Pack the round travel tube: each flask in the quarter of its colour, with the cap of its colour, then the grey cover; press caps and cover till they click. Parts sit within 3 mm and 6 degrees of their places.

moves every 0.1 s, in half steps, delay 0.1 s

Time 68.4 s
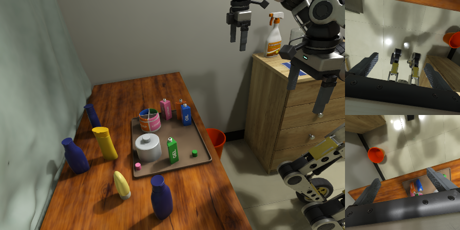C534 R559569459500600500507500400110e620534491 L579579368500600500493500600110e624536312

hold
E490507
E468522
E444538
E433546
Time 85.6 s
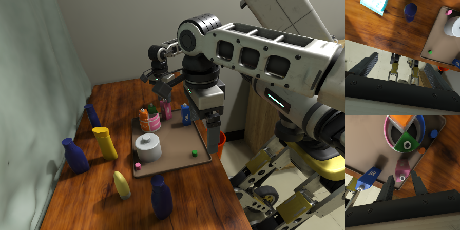C534 R478621452500600500419500559040e532570501 L510579341500600500477500597110e564537294

R500500500500500500468
hold
hold
hold
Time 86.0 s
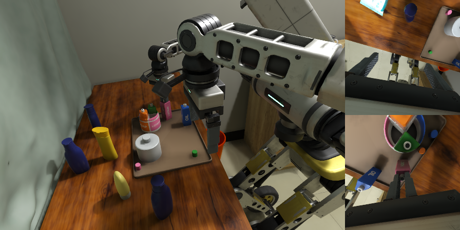C534 R478621452500600500419500559012e532570501 L510579341500600500477500597110e564537294

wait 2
R500468500500520500500e500480494
R500436500500542500500
R500414500500568500500
R498412499500590500500
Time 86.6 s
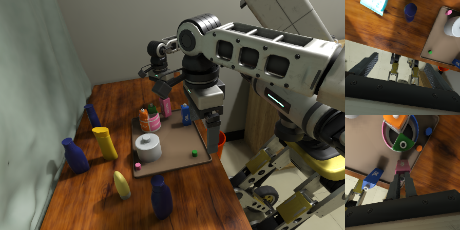C534 R478613452500600500433500574012e532565500 L510579341500600500477500597110e564536294

R494414493502600500500
R490422486502600500500e492450469
R481438474500600500500e488448460
R472452464500602500500e482452453
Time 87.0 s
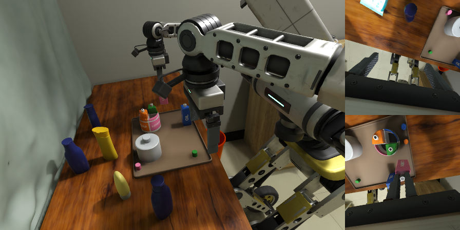C534 R477595450500600501499499600012e530555494 L510579341500600500477500597110e564536294

R463470451500602500500e473456443
R459484444500602500500
R459500444500600502500
R466510453500596502500
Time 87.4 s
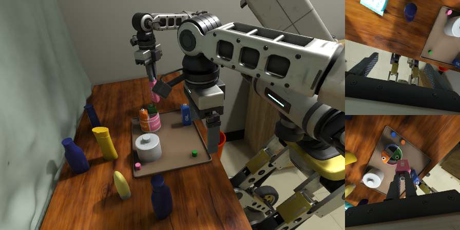C534 R469589440501600500568499574012e524548481 L510579341500600500477500597110e564536294

R478524468500584500500
R487530483500564500500e487508489
R494522493500536500500e490512500
hold
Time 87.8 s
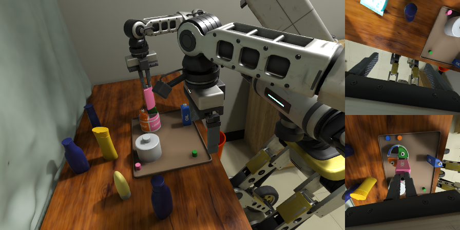C534 R465594434501600501596499528012e521548477 L510579341500600500477500597110e564536294

hold
R502500500500500500500
hold
hold
hold
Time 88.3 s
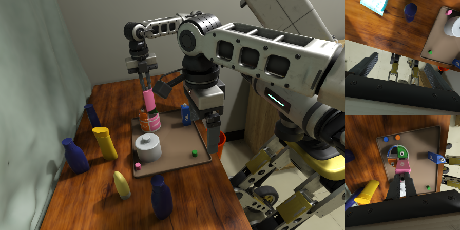C534 R465594434501600501597499525012e521548477 L510579341500600500477500597110e564536294

hold
R500520502
R500540502500498500500
R500552502e494526516
R500554500e490534519
